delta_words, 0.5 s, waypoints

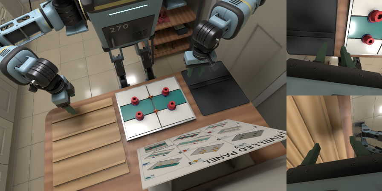R -351 595 321, 1 100 -1, -30 1 95, 81. L 184 580 437, 0 100 -1, -99 0 -10, 36. Base. Camera 701, -6 86 50, 100 7 0

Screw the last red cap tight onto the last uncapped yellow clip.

done
